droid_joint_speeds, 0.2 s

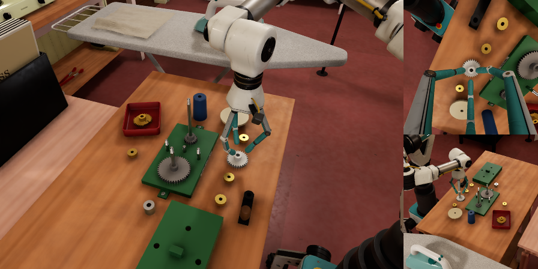R joints 112 39 -104 118 -83 81 -110, 424 -73 51, 0 0 -100, 99 13 0, 30, tips 0 -22 199, 18 11 199, -19 10 199. Torso joints 242. Camera 286 424 598, 32 -64 -70, -90 -44 -1

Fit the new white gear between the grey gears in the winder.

[-0.09, -0.04, -0.04, -0.01, -0.10, -0.06, 0.04, 0.83, 0.000, 0.000, 0.000, 0.000, 0.000, 0.000, 0.000, 0.000, 0.000, 0.000]
